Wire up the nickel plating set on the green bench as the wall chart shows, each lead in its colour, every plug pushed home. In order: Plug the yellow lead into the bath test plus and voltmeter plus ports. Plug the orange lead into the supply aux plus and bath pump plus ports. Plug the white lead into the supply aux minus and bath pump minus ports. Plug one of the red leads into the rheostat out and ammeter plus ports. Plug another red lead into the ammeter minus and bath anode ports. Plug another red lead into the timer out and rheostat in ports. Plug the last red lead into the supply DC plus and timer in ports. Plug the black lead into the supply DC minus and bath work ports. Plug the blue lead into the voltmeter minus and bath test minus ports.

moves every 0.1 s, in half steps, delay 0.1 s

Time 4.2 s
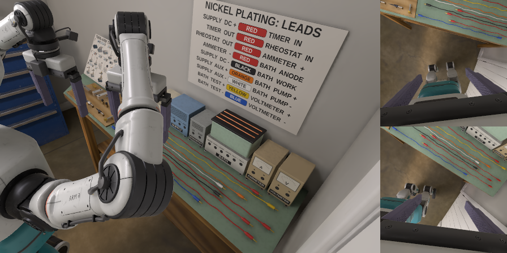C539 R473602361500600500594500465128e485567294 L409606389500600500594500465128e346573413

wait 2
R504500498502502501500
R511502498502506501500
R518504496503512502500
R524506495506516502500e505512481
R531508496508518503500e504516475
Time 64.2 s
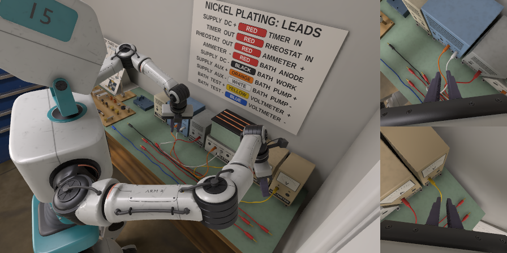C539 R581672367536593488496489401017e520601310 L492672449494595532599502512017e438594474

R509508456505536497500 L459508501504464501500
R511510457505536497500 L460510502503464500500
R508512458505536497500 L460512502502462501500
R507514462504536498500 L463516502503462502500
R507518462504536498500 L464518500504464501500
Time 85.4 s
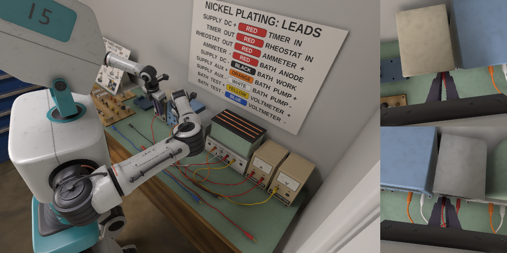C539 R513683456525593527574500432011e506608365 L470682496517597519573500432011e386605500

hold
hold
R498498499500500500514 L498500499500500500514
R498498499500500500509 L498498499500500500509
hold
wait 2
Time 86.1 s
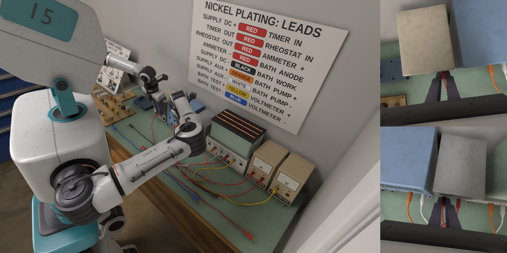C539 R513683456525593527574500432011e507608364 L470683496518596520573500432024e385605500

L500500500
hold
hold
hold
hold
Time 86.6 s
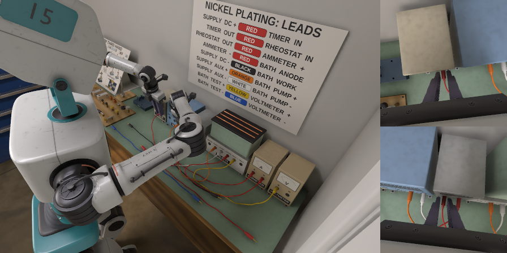C539 R513683456525593527574500432020e507608364 L469682496518596520573500432019e385605500

R498488496500502500500 L497488495500498500500
R494466488500508500500 L490464487500492500500
R500456467500518500497 L486454479500482500500
R518462438500526500500 L485464470502472501497
R534476418500532500500e525464446 L487478464504468501500
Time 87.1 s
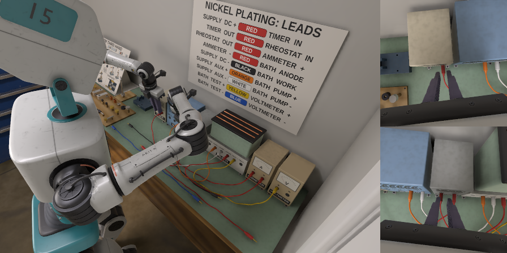C539 R513676451528593525567500426020e508604362 L467675492516596521580500440020e384603500

R545486408499534502500 L490486461504466501500
R549490406499534502500 L490492461502466501500
R549492406497534500500 L490494461502466501500
R547494405497536500500 L491496460503466500500e540476488
R547496405497536500500 L489496459503466500500
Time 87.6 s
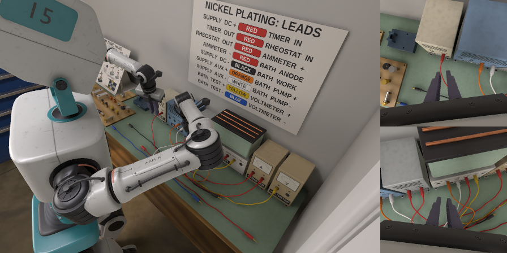C539 R525672426534593515540500408017e515597344 L464672482507596529595502468017e393599498

R546498406499534502500 L487496455502464501500
R546500406500534500500 L489498453502464501500
R547500405498534499500 L489500453503466500500
R547500405497534500500 L487500455503466500500
R546500406499534502500e501496437 L487500455502466501500
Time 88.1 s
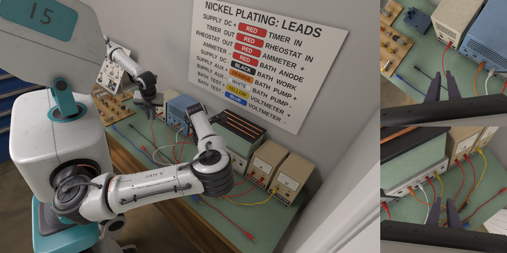C539 R538671399537593503508501400017e519595325 L461671469497595532600502501017e404593495

R546502406500534500500e498496438 L489500456502466501500
R546500406498534499500 L489502456503464500500
R544500405497536500500 L488504457503464500500
R544502405498536499500 L488506457502466501500
R546504406500534500500 L491508457502466501500
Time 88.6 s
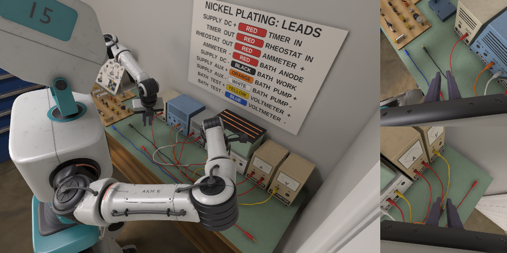C539 R551672373536593491475500403017e518596307 L457672457486594532594502534017e416590489

R545508408500534500500 L491510457503466500500e534496479
R543516407498534499500 L489514459501466498500e530494478
R542520408498534499500 L488516460501466498500
R542522411500534500500 L490518461503466500500
R536522422500530500500e491510473 L492518465502470501500
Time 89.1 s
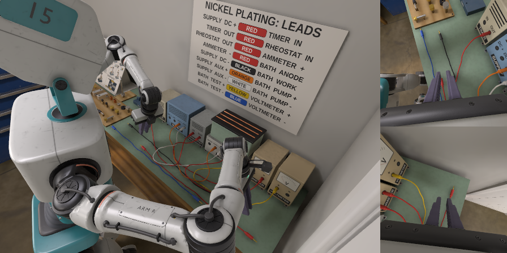C539 R562675350532593481448500415017e516600293 L455675447477593528580501560017e425589483

R527518440498522499500 L493514474502478501500
R516508464498514499500 L495508483500486500500
L498504493
R501500498
hold
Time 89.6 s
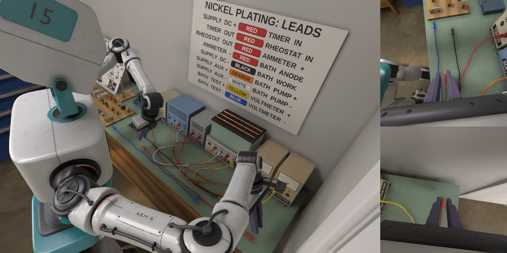C539 R568679336528593475433500426017e514602288 L453678440472593525567501574017e430591481

hold
R496514502 L504510501493502502500
R493528505 L508522499485504503500
R492538507499502502500 L511532499478506503500
R492542507 L512536497475508503500
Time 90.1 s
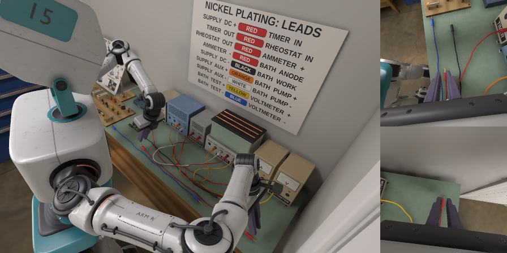C539 R567681337528593475433500426017e514603288 L454681440471594520569506573017e429594482

R493540505 L510538497479506504500
R496536502 L505538497488504503500
R497532500 L501540496494502501500
R500528500 L498538496
R500520500 L498526496
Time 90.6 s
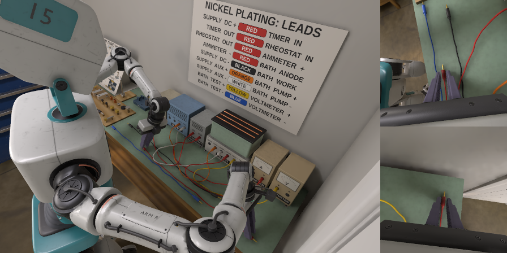C539 R566693338527593474432499426017e516607290 L456692439469595507571519567017e428603486

R500512500 L498514499
L498506499
hold
hold
R500500500500500500483 L498502499499500502483
hold
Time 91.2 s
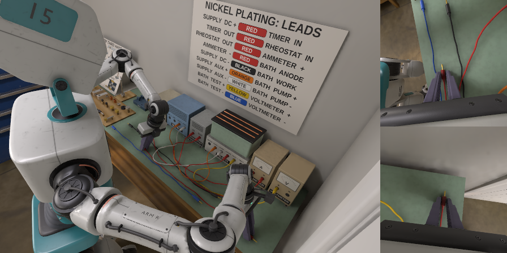C539 R566695338527593474432499426017e516608291 L456695439469595507572518567017e429605486

hold
hold
hold
hold
hold
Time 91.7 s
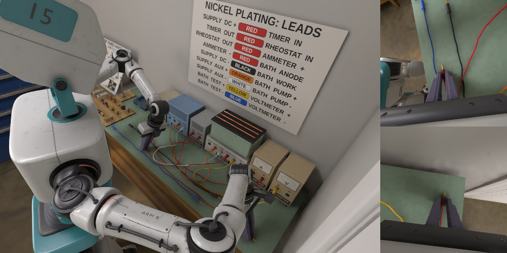C539 R566695338527593474432499426017e516608291 L456695439469595506571519567011e429605486

hold
hold
hold
R495476509503494500500 L504486501498504499500
R488452519506488499500 L510470500498508499500
R479434537507484501500 L512458507501514498500e498474496
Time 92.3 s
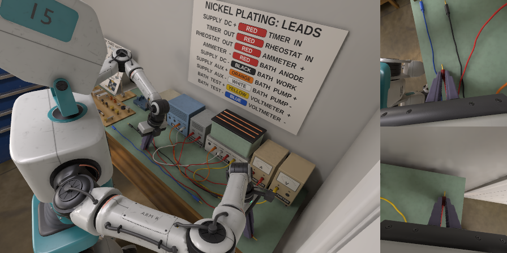C539 R565691339528593477435501424011e516608290 L456693439469595506573519566011e429604486

R471428556507480501500 L515456517502518497500e491468498
R469430572507476501500 L511462524500522497500
R465434577509476502500e501468521 L508468529500524497500
R465436580509476502500e501466524 L507472533500526497500
R467436578510474500500e501472524 L507474536500526497500
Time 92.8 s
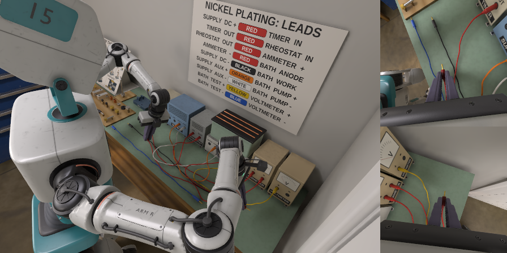C539 R558674354531594488450506414011e515600291 L459683444473596512583517552011e426598487

R465436580510474500500e500472526 L506476538501524496500
R465438580510476503500 L504476537502524497500
R462448584510476503500 L504480537502526497500
R456462588510474500500 L505484539500526497500
R451480591510474500500 L505486539500524497500
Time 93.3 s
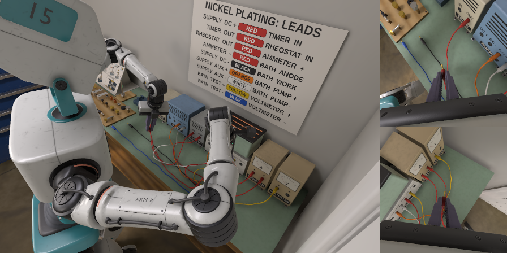C539 R548658376531595505472514405011e515593299 L461677454480596518594514530011e419595490

R449498594512474501500 L505488539501524496500
R449508594512474501500e506496551 L502492540501526496500
R447510596510474500500e505496555 L502494540500526497500
R446508595510474500500e504498557 L502496542501524498500
R446510595512476501500 L502500542502524497500
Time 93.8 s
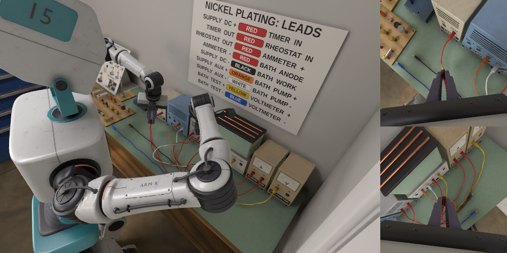C539 R532656405527594522498523403011e517591313 L462674466489597522599510504011e409596494

R447510593512476501500 L502500542501524496500
R447510593510474500500 L502500542501526496500
R446510595510474500500 L502500542500526497500
R444510594512476501500 L501500541500524497500
R445510592513476500500 L501500541501524496500
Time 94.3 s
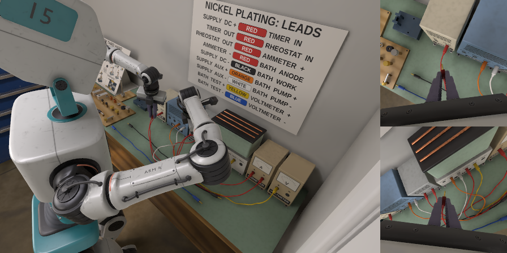C539 R517659431519591536521532407011e517594331 L462674478498597523598507480011e399599497

R445510592511474499500 L501502541501524496500
R443512592510474500500e484518566 L498504542500524497500
R442518590512476501500e482520562 L496506540500526497500
R439528581512476501500 L494508536501526496500
R435538573512474501500 L492510532501524496500
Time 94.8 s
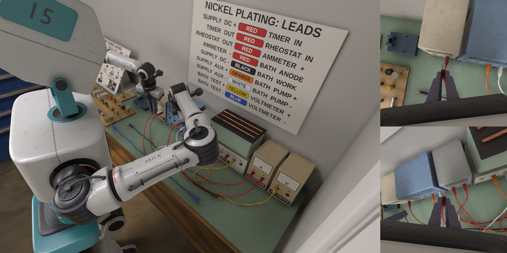C539 R503663454510588547539540417011e513599349 L462674488506597523591504460011e388603500

R432546566510474500500 L488512529501524496500
R431550562510476500500 L485516526501524496500
R432550561511476499500 L484518523500524497500
R434548558510476500500 L484518520500522497500
R449538546509482502500 L486514514501516498500
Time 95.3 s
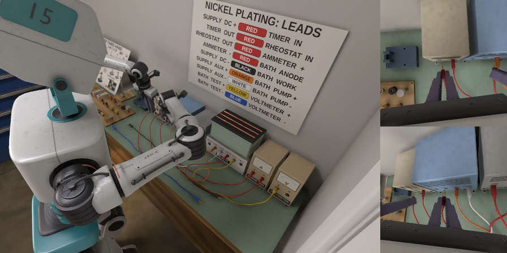C539 R482676474496583556559547435011e508610364 L458679496516597520578500438011e376608500

R465526531507488501500 L488510509501510498500
R483514515 L496506502500506500500
L499502502
hold
hold
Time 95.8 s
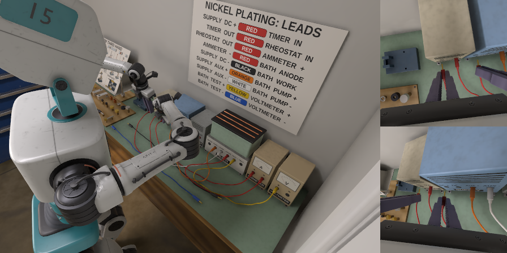C539 R476681480491580559564550441011e504617370 L456681498518597519573500432011e371610500

R506504505 L505506504501500498500
R510510510 L508510506502500497500
R510508513500498500500 L509508507
R510502513 L511502509e507490501
R511498511 L511500511
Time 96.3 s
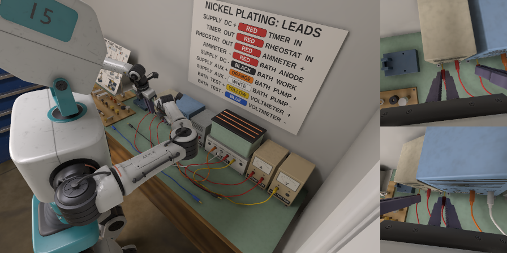C539 R478683483491580559564550442011e503618371 L458682499519596520573500432011e372611500

R510500510 L511500511
R505500507 L508500509501500498500
hold
hold
R510500510 L510498510
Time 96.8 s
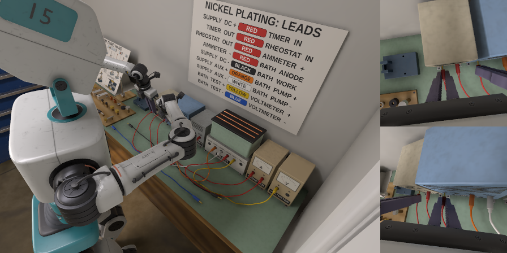C539 R479682484491581558564550441011e502619372 L460682501519596520574500432011e373609500

R518500519 L516498518
R518500522 L518498519
R516500518 L518498519
R515500517
R510500513504502498500
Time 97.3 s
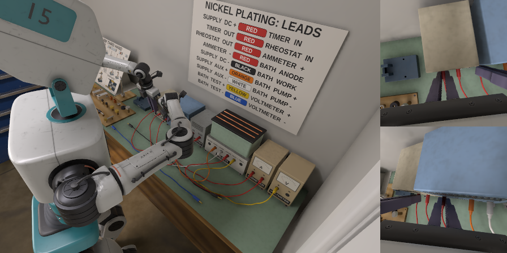C539 R481682486490581557564549441011e500620374 L461682503517597519574500432011e376609500

R505500507 L505498504
R498500499 L500498497
R497500498 L498498496
hold
hold
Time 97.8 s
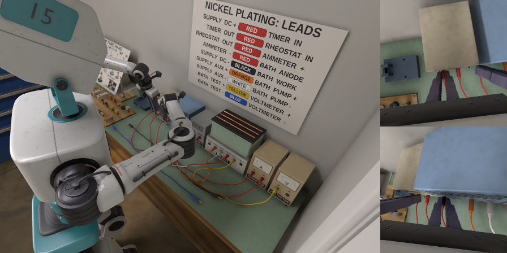C539 R481683486491580559564550442011e501620373 L461682503519596521574500432011e375609500

R498498499500500500514 L500498497500500500514
R498498499500500500509 L500498497500500500509
hold
hold
R501500498
hold
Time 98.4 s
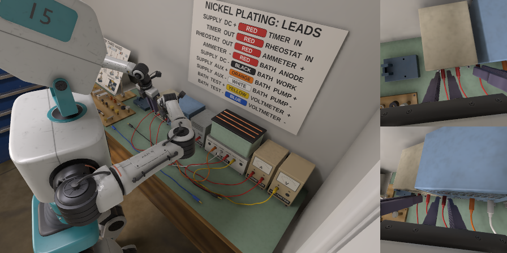C539 R480682486491580559564550442020e501620373 L461682503519596521574500432020e375609500

R502488491498502499500 L495488496500496500500
R503466480497508500500 L486464489500492500500
R514458460494518501497 L481454485500484500497
R530466439490526500500 L477464484502474501500
R544478428487530500500 L477478487503468500500
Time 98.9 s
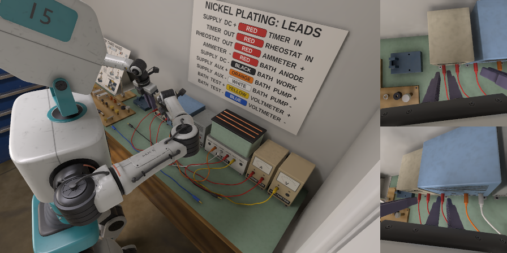C539 R483676479497582557558548434017e503614370 L458675500517596523580500440019e373608500

R552486421484532500500e523452457 L480488490503466500500
R551490418484534500500 L480494490502464501500
R551492418486534499500 L479496488502464501500
R551494418486534499500 L477496487502466501500
R553498417486534499500 L476496486502466501500
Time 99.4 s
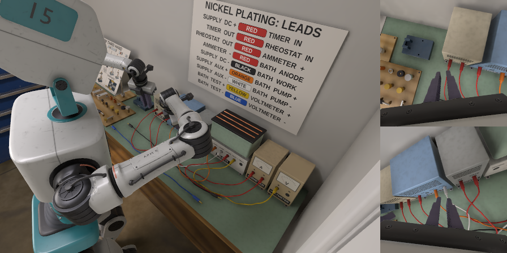C539 R496672457514588545534538414017e510602358 L452672497509595529595501469017e374606500

R553500417486534502500 L474498485502466501500
R553500417486534502500 L472498483502466501500e508488499
R551500416486534499500 L470498484503466500500
R548502416486534499500 L468498482503466500500
R550500417486534499500 L469502481502466501500
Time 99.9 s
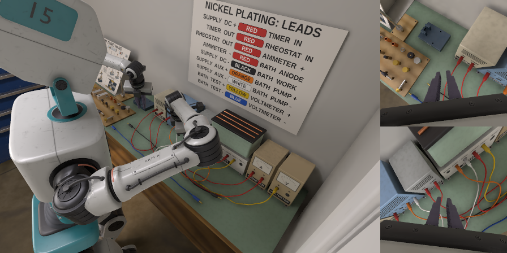C539 R511672434526593528504527404017e514596346 L444671493498595533600501501017e376605500

R550500417484534500500 L474504482502466501500
R548500416484534500500e503484467 L474504485502466501500
R548500416486534499500e503484467 L474506485502466501500
R548500416486534499500 L476508486502466501500
R547504417486534499500 L477510484502466501500
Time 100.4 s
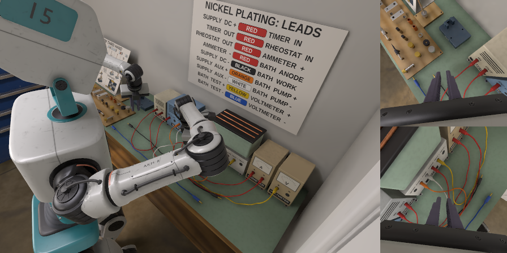C539 R524671411532595506473515405017e516592336 L437673488487594532594501534017e378604500

R547510417486534499500 L478510485503466500500
R547514417486534499500 L480512487503466500500
R544518418487534500500 L480516487502466501500
R543522419487534500500 L481516488502466501500e511498499
R537522430488528499500 L483514489502470501500
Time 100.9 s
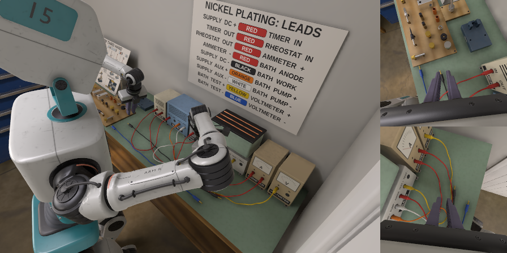C539 R537675388530594484443504418017e518593327 L431676484477593528578501562017e380605500

R528516448490522500500e501502488 L487512490502478501500
R518508468493514499500 L492508494500486500500
hold
hold
R500500500
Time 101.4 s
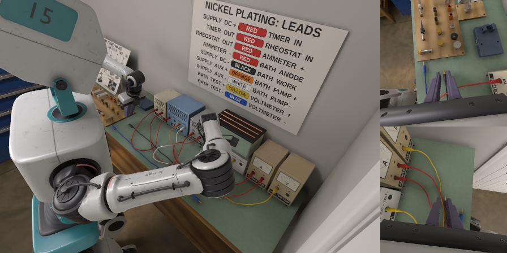C539 R542678378527593474432499427017e518594324 L429678483473593525568500573017e381605500

hold
R498506499504496498500 L501508498
R492514497511490499500 L505520497502498501500
R488524493518484499500 L508532493503496500500
R486532492521478499500 L509540492501496498500
R484536495523476500500 L508542493
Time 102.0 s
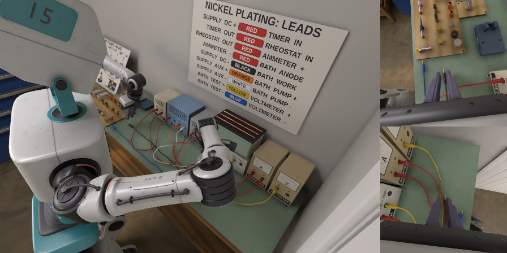C539 R541681378530594483438506422017e519595317 L430682482472593525567500574017e384606500

R486536499521478499500 L507540498500498500500
R492538501516486500500 L503536500
R498544503507494501500 L501530498
R499538504 L500524500
R500522503 L500516500
